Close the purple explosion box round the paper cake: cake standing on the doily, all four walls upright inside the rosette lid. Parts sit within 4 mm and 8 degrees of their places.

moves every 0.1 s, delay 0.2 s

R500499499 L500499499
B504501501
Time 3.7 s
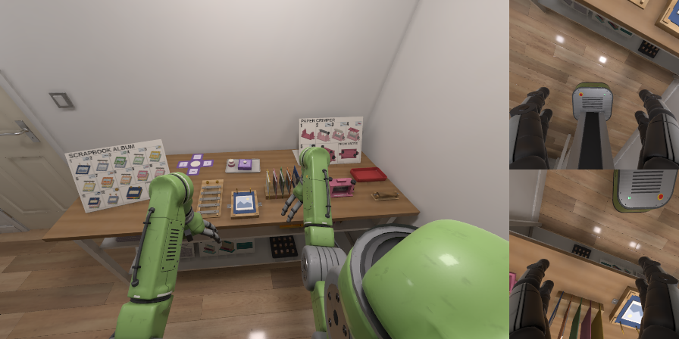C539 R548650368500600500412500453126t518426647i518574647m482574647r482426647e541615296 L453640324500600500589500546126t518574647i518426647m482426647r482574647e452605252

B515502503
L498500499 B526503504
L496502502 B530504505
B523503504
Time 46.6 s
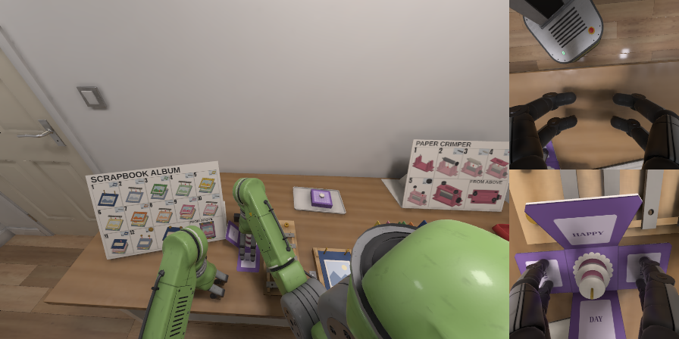C539 R496660341500600500489500401126t519426646i518574647m482574647r482426646e530624278 L463660300500600500401500515046t518531631i518469631m482469631r482532631e453623228

R496501482499505499500m500501499
R497501487499504499500
R499501492500502500500
R500501496t500500501
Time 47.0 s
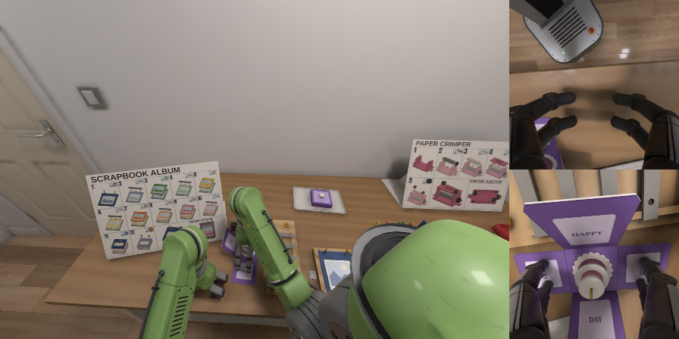C539 R494660333500600500482500402126t519426646i518574647m482574647r482426646e533624272 L463660300500600500401500515046t518531631i518469631m482469631r482532631e453623228

hold
hold
hold
R500497499 L500496499
R500490499i500500499m500500501e502481497 L500489499e500488500
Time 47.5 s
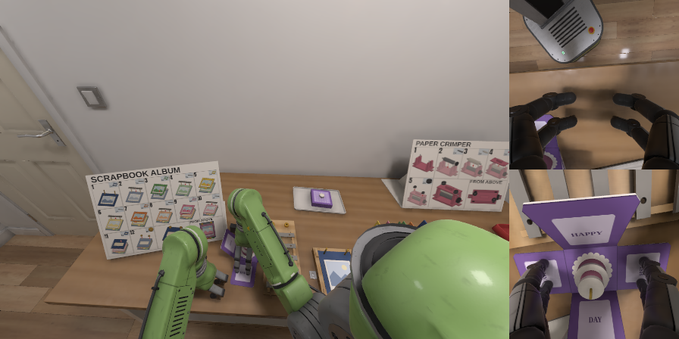C539 R494660331500600500481500402126t519426647i518574647m482575646r482426646e533625271 L463660300500600500401500515046t518531631i518469631m482469631r482532631e453623228

R500482499m500499501e502473497 L500482499e501481501
R500475499e501473499 L501475499e500475500
R500472499i500501500e500474500 L501472499e500472501
R500469499e500472501 L500469500e500471501
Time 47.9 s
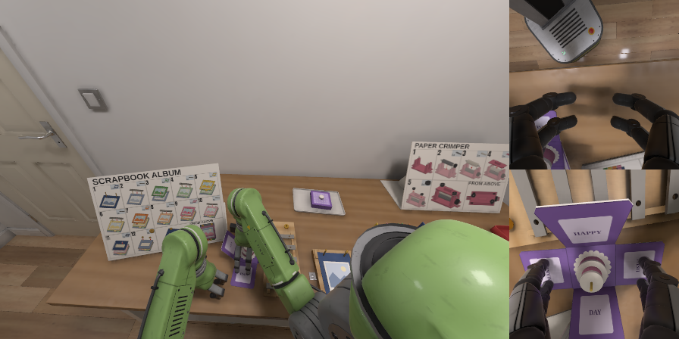C539 R494660331500600500481500402126t519426647i518573646m482575646r482426647e534622270 L463660300500600500401500515046t518531631i518469631m482469631r482532631e453622228

R500472499e500474500 L500473500e500474501
R500476499e500476500 L500476499e500477500
R500478499e500478500 L500478499e500478500
R501477499e500478500 L500478499e500478500
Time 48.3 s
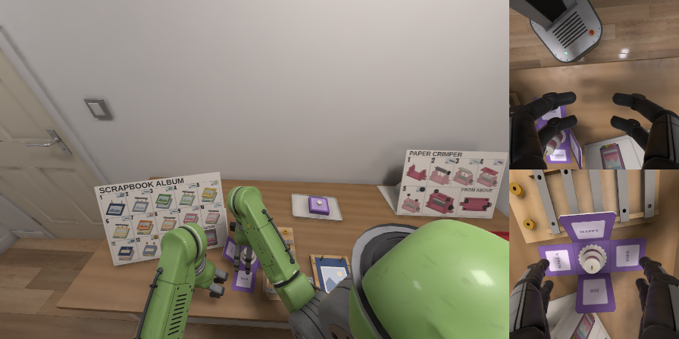C539 R494658331500600500481500402126t519426647i518574646m482574647r482426647e533621270 L463657301500600500401500515046t518531631i518469631m482469631r482532631e453621228

R501478499e500479500 L500478499e500478500
R500480499e500480500 L500480499e500480500
R500485499e500483500 L500485499e500484499
R500491499e501490499 L500491499e500490499
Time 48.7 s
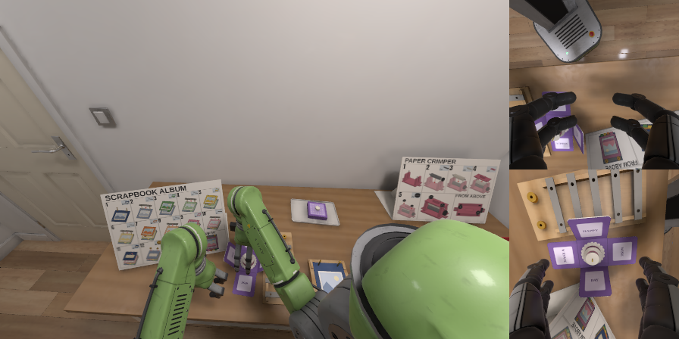C539 R494658331500600500481500402126t519426647i518574646m482574647r482426647e534621270 L463658301500600500401500515046t518531631i518469631m482469631r482532631e453621228

Re500498500 Le500497500
R500499499e500500500 Le500500500
hold
hold
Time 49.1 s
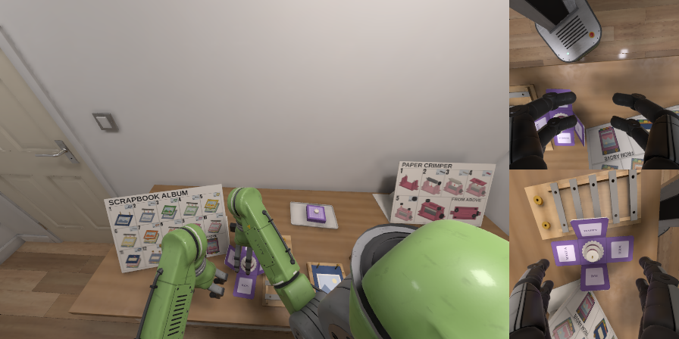C539 R494659331500600500481500402126t519426647i518574646m482574647r482426647e534621270 L463658301500600500401500515046t518531631i518469631m482469631r482532631e453621228

L501500498
hold
hold
hold
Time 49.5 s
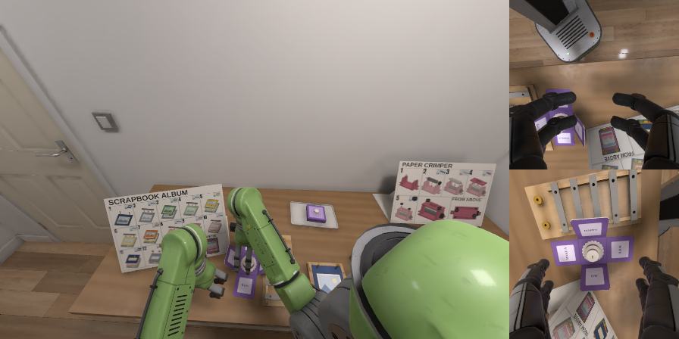C539 R494659331500600500481500402126t519426647i518574646m482574647r482426647e534621270 L463658300500600500401500515046t518531631i518469631m482469631r482532631e453621228

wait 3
L500499499
hold
Rt500501500i500498500m500499500r500501500
R501500502500497500500t500507500i500493500m500493500r500507500 L502501499
R503500506500492500500t500512500i500488500m500488500r500512500 L504504498
R504501511500485500500i500488500m500489500r500511500 L506507497
R505501515500480500500t500508499i500489499m500490499r500511499 L508509496
R506501517500478500500t500506500i500489500m500490500r500511500 L510511496499500500500
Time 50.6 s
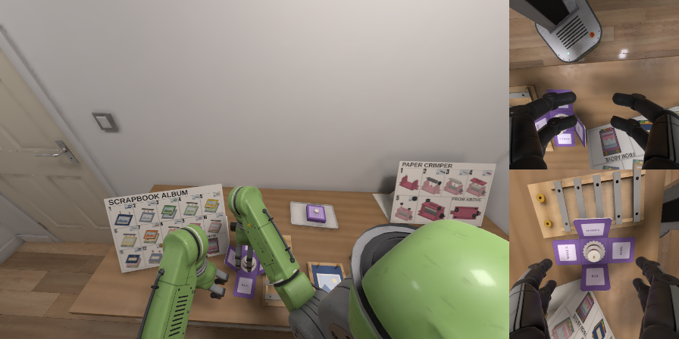C539 R494659333500600500487500401118t519433647i518567647m482567647r482433647e533620271 L463659300500600500401500515046t518531631i518469631m482469631r482532631e453622228

R507501517501477500500t500505500i500488500m500489500r500511500 L511511496e501503499
R507502517501477501500t500506500i500487500m500488500r500512500 L510511496e501502498
R507502517501477500500t500507500i500488496m500489499r500512497 L510511495
R506501518501477500500t500508500i500488491m500489494r500512492 L510511495500499500500
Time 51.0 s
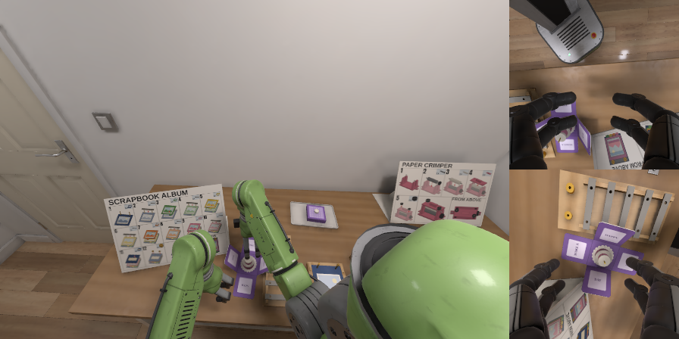C539 R497660340500600500519499402094t519442647i518553647m482554647r482447647e532618275 L467664299500600499401500515046t518531631i518469631m482469631r482532631e453624227

R506501518501477500500t500508500i500487485m500488488r500513486 L510511496
R506503518500477500500t500509497i500491488m500488485r500510487 L510511496499500500500
R505505518500477500500t500509493i500497493m500496493r500503493 L510511496
R503508518501477501500t500509490i500499497m500497494r500502496 L510512496
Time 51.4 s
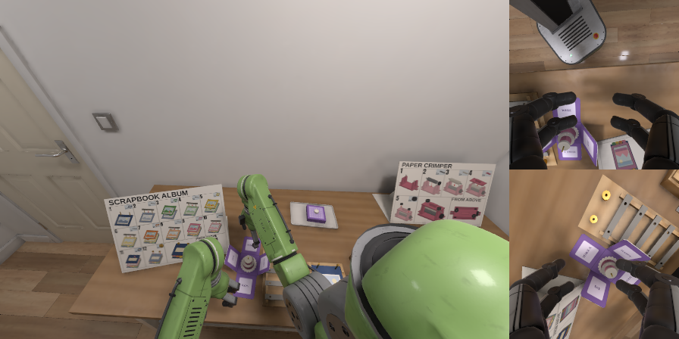C539 R499661348500600500551500414068t519452647i518536638m482539641r482463639e531617280 L472669297499600499401500514046t518531631i518469631m482469631r482532631e454627226

R502512518501477501500t500510487 L510511496
R501515518501477500500t500508496i500497499m500497499r500503499 L510510496500500500500
R500516518501477500500t500497503i500499500m500500499r500501500 L510511496
R499517518501477500500t500499501r500499500 L509512496499500500500
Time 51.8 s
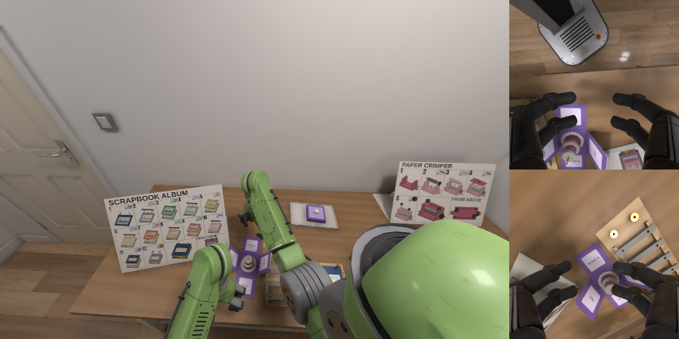C539 R501665356500600499577500437051t519464637i518532630m482532631r482469631e529616286 L476674296499600498401500514046t518531631i518469631m482469631r482532631e454630226

R499516518501477500500t500502495m500499499r500499500 L509511496
R499516517501479500500t500504497i500496499m500496499r500504499 L509511496
R497516515502482501500t500502497i500501500m500500501r500499500 L508511496
R493516510502488501500t500500498m500501500r500499500 L505511498499499500500
